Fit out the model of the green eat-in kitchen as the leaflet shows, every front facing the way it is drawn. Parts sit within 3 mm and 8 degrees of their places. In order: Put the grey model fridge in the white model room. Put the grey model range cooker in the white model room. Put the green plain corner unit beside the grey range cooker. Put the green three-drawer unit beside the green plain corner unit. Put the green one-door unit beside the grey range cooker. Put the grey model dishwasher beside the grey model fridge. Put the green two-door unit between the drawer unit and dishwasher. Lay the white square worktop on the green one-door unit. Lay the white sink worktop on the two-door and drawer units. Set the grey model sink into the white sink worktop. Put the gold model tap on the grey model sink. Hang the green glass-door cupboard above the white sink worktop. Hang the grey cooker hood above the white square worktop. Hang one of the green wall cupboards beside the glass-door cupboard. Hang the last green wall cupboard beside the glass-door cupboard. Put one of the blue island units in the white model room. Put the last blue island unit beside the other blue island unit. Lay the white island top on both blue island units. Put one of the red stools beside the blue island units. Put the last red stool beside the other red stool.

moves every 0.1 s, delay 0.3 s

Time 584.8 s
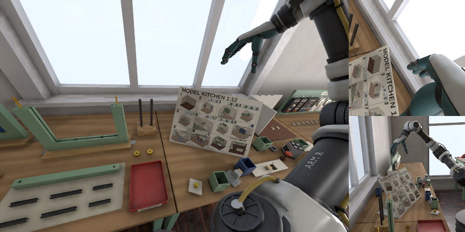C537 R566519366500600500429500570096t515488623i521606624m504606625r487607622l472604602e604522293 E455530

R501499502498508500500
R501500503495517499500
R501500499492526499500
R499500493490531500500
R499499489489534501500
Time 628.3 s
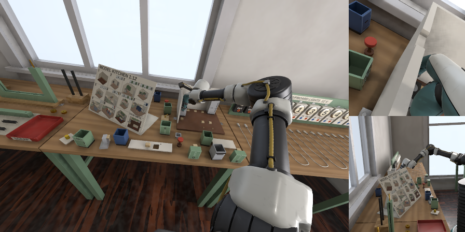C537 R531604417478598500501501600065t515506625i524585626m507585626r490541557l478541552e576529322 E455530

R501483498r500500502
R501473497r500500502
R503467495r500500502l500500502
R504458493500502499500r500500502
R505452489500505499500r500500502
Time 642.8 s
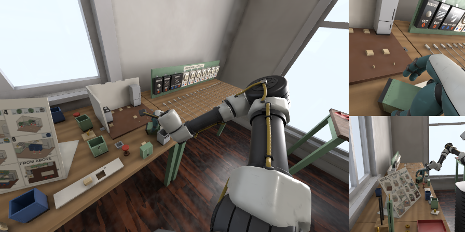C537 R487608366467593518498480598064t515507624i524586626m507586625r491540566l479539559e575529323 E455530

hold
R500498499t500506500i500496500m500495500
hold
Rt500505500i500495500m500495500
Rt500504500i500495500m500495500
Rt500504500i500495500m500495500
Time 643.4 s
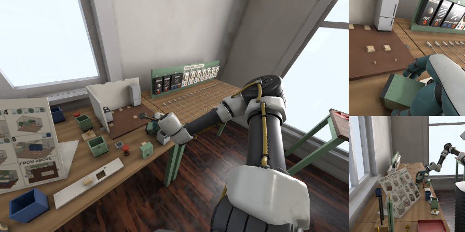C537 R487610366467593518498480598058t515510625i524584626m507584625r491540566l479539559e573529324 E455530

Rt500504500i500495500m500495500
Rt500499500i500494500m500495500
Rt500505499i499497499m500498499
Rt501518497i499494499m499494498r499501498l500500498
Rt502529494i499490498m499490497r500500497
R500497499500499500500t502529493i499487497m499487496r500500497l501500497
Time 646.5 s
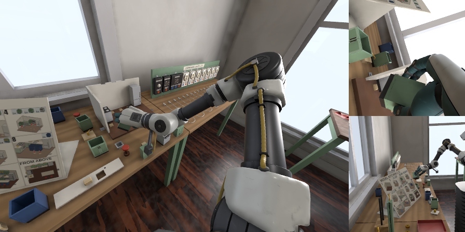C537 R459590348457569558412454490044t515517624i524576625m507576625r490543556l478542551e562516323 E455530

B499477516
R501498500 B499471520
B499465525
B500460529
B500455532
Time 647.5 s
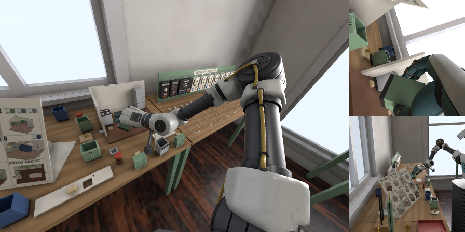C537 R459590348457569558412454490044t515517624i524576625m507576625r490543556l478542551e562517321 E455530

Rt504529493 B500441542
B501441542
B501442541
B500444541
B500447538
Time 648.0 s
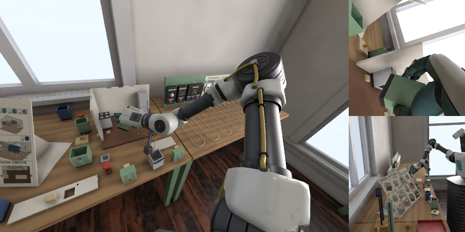C537 R459590348457569558412454490044t516517624i524576625m507576625r490543556l478542551e561516320 E455530

B500451535
B500455532
B500460529
B500464526
B499470521
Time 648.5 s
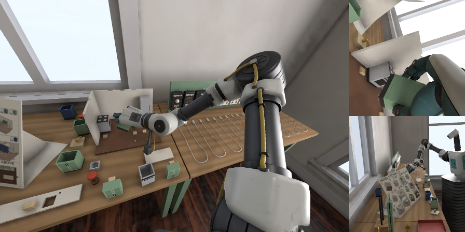C537 R459590347457569558412454490044t516517624i524576625m507576625r490543556l478542551e561516320 E455530

Rt501530492 B499477517
B500484512
B500490507
hold
hold
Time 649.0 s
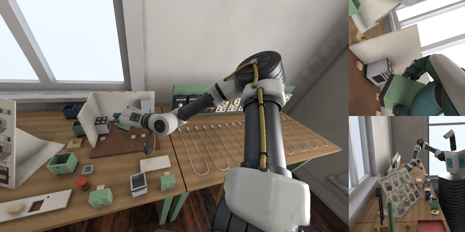C538 R459590347457569558412454490044t516517624i524576625m507576625r490543556l478542551e561516321 E455530

hold
hold
hold
R500505493504495496500
R499511485509489493500
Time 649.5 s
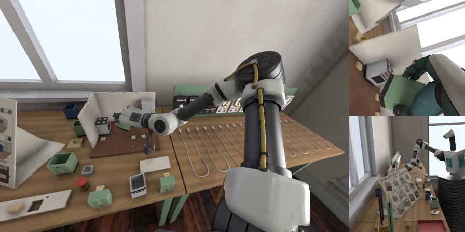C537 R459590347457569558412454490044t515517624i524576625m507576625r490543556l478542551e562516323 E455530

R498516479514482489500
R498516479517479488500
R499516480519478488500
R499516481520478490500
R500516483520479492500
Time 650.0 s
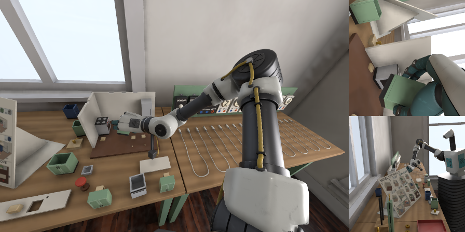C537 R459595343454566560411465471044t515517624i524576625m507576625r490543556l478542551e559515323 E455530

R500516486518481493500
R500516491514485495500
R500515494510488497500
R500509496506493499500
hold
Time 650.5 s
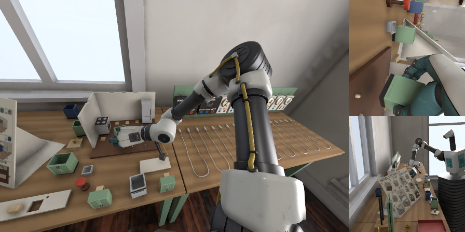C537 R458603335442554562424493435044t515517624i524576625m507576625r490543556l478542551e550513324 E455530

R500499498
hold
hold
hold
R500501499
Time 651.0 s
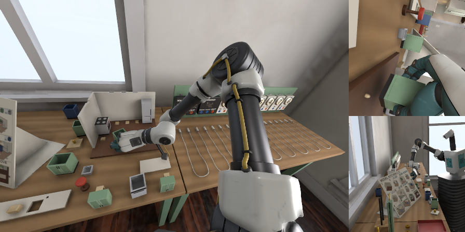C537 R458606334438550560430499429044t515517624i524576625m507576625r490543556l478542551e545514325 E455530

R500504499501500499500
R499506499
R499505498501500499500
R499506498
R500505498
R500503499
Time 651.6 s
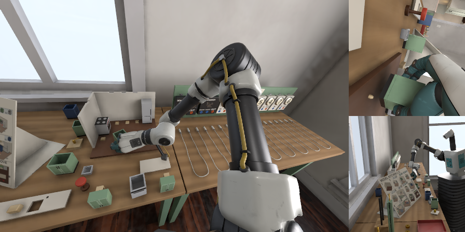C537 R458608335438550561430500429044t515517624i524576625m507576625r490543556l478542551e543514325 E455530

hold
hold
hold
hold
R500499498
hold
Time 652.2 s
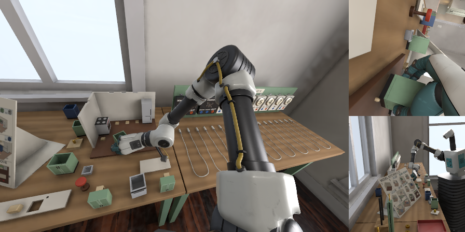C537 R458611335438550561430500429044t515517624i524576625m507576625r490543556l478542551e541516326 E455530

hold
Rt501522495i499489498m499489497
Rt500508499i500496499m500496499
R500499498t500499500i500501500m500501500
Rt500497500i500503500m500503500
Rt500496500i500505500m500505500
Rt501491500i500510500m500510500r500498504l500498503
Rt501494500i500507500m500507500l500499503
Rt500497500i500503500m500503500r500498507l501498506
R500497499t500501500r500500504l501500503
R500489499r500500504l500500503
R500480499l500500502
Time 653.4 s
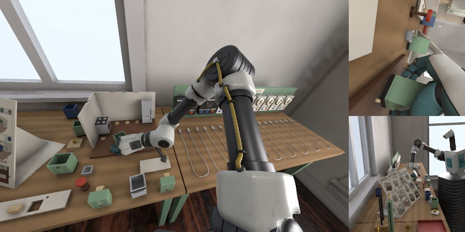C537 R458611334439550561430500429063t515507624i524586625m506586625r490541559l478541553e541516326 E455530

R500473499r500500502
R500472499499501500500
R500471502497506499500r500499501l500500501
R501473506494512498500r500499501
R504476513490518498500
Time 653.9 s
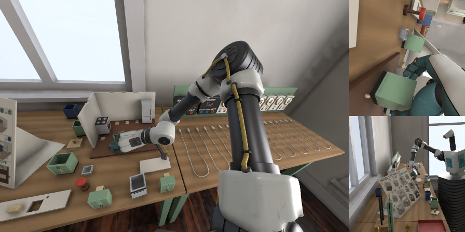C537 R458605334438550561430500429062t515508624i524586625m506586625r490541564l478540558e545512324 E455530

R506481519488521498500l501499501
R507488522487521499500
R507492523488520499500
R508495527488521501500
R511496532488523502500
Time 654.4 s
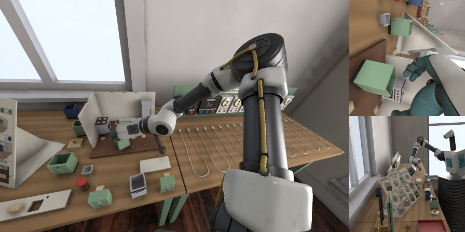C537 R459594340453559566416495445062t515508624i524586625m506585625r490540566l478540559e556509320 E455530

R514497539486526503500
R516497544485527504500
R515496542488523505500
R513495535491518504500
R508495520495511502500
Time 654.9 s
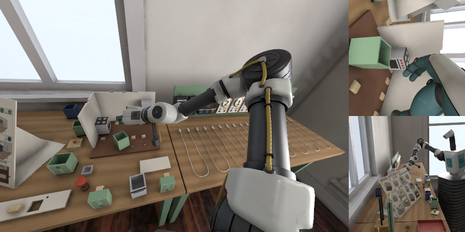C537 R465593355477574564403486481062t515508624i524586625m506585625r490540566l479539560e564515321 E455530

R503496508
hold
hold
hold
Rt500499500i499501500m500499500
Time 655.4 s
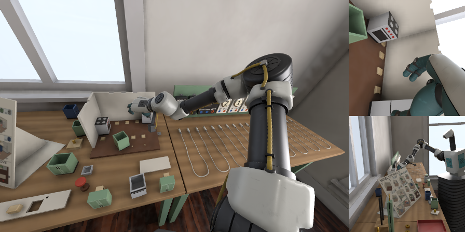C537 R470592369489582557402480510062t515508624i524586625m506585625r490540566l479539560e566516321 E455530

Rt500495501i498506501m499489498
Rt500488500i495513500m499467479
Rt500484499i494516499m499462461
Rt500485498i494513498m500475457
Rm501492473
Ri498502499
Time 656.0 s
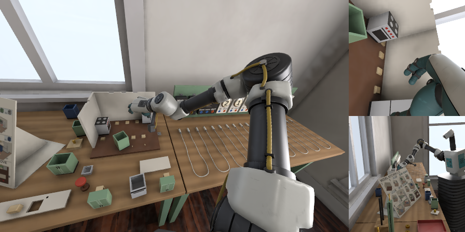C537 R470592369489581557402480510063t515502625i522593626m506569619r490540566l479539560e566516322 E455530

Rm500500496
hold
hold
B499498502
B496495507
B493490514
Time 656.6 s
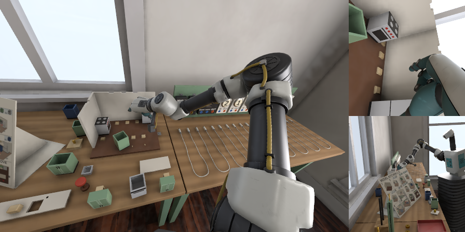C537 R470592369489581557402480510072t515487623i515606624m506544575r490540566l479539560e566516322 E455530

B489486519
B486481525
B484477530
B482474535
B479470539
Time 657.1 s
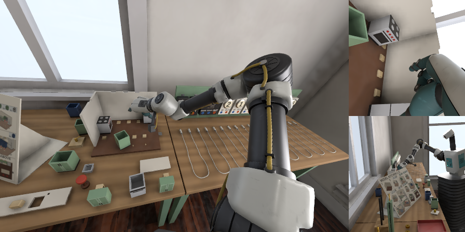C537 R470592369489581557402480509072t515487623i515606624m506544574r490540566l479539560e567516322 E455530

B477467544
B476464548
B474462551
B473460553
B471458556
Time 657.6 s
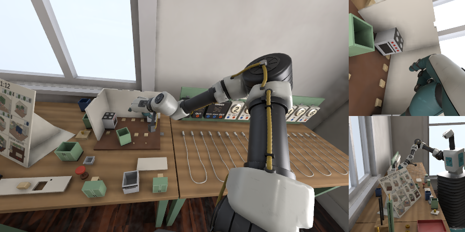C537 R470592369489581557402480510072t515487623i515606624m506544574r490540566l479539560e566516322 E455530

B471457557
B471456558
B471456557
B471456557
B471457557
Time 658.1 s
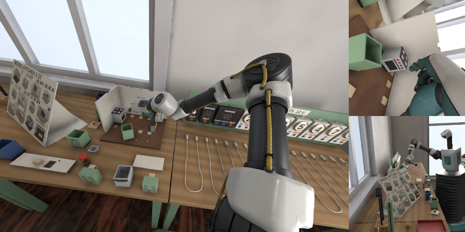C537 R470592369489581557402480510072t515487623i515606624m506544574r490540566l479539560e566516322 E455530

B472459554
B473460552
B474462550
B476465547
B478468542
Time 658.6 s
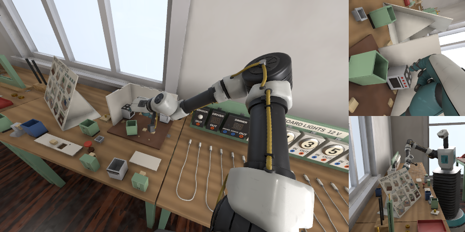C537 R470592369489581557402480510072t515487623i515606624m506544574r490540566l479539560e565516322 E455530

B481472538
B483475533
B485479528
B488483523
B491488517
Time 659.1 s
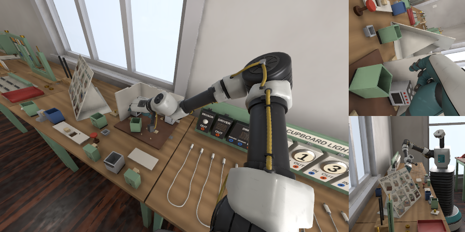C537 R470592369489581557402480510072t515487623i515606624m506544574r490540566l479539560e565516322 E455530

B494492511
B497496505
hold
hold
hold
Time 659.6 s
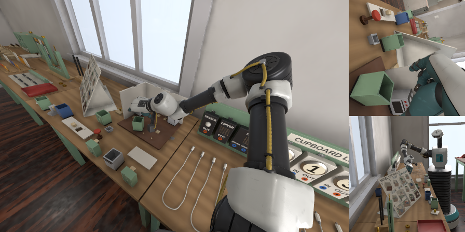C537 R470592369489581557402480510072t515487623i515606624m506544574r490540566l479539560e565516321 E455530

hold
hold
hold
R503497498t500504501i500494501
R506496497t500512502i500482502
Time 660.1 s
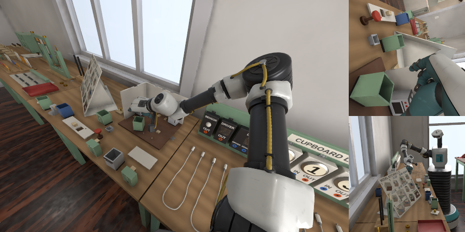C537 R470592369489581557402480510072t515487623i515606624m506544574r490540566l479539560e566516322 E455530

R507497497500501501500t500513501
R507498497t500513500i500487500
Rt500510500i500489500
R501498498501501500500t500512500i500488500
Rt500513500i500488500
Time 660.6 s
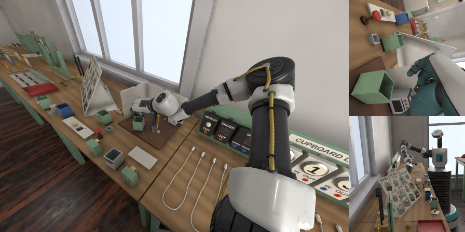C537 R472592368489581557403480510054t515498625i515590626m506544574r490540566l479539560e569518321 E455530

Rt500511500i500488500
Rt500509500i500488500
R501498499t500509500i500495500
Rt500510500i500495500
Rt500502499i500494499
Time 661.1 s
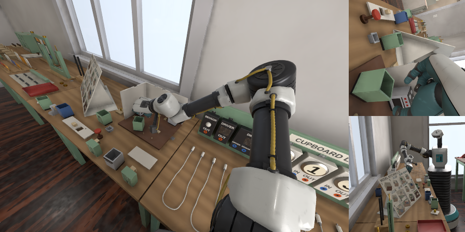C537 R473592368489581558403479511026t515517625i516572626m506544574r490540566l479539560e570519321 E455530

Rt501512496i502483495m500500498r500500498l500500498
Rt500502500i499500500m501500500r500500501l500500499
R500505499t500501501r500500501l500500501
R499514499t500496501i499506501m500500501l500500501
R499520499t500500501i500503500
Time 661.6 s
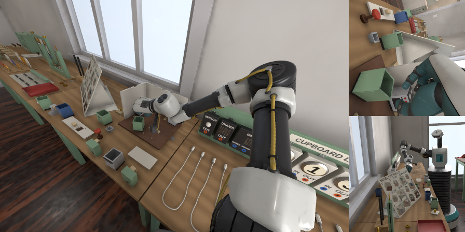C537 R473592368489581558403479511008t515528623i516558624m506544574r490540565l479539559e571520321 E455530

R500521499t500501500
R500517498
R500514498
R500507498
hold
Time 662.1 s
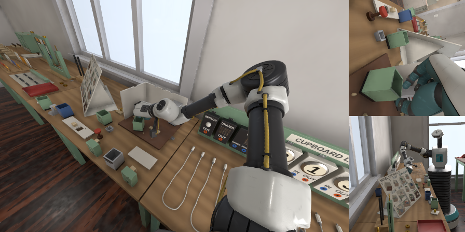C537 R473599368489581558403479511009t515529624i516563625m506544574r490540566l479539560e567521323 E455530

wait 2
R500498498
Rt500504500i500497500
hold
Rt500504500
Rt499504500i500497500
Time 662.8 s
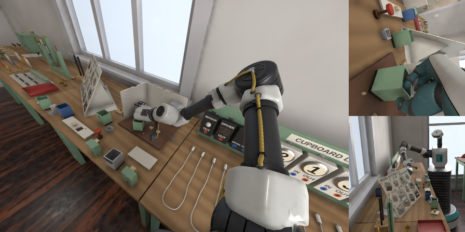C537 R473603368489581558403479511009t516530624i516563625m506544574r490540566l479539560e564521324 E455530

hold
Rt499504500i500497500
Rt500504500i500497500
Rt500504500i500497500
Rt500504500i500496500
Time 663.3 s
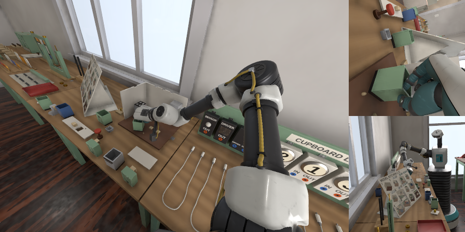C537 R472603368489581558403479511001t515536624i516559625m506544574r490540566l479539560e564521324 E455530

Rt501500500i500498500
Rt501504498i501496498m500500499r500500499
Rt501508497i501492497m500500497r500500497l500500497
R501497499t501510497i501492497l501500497
R501491499t501509497m500500497r500500497
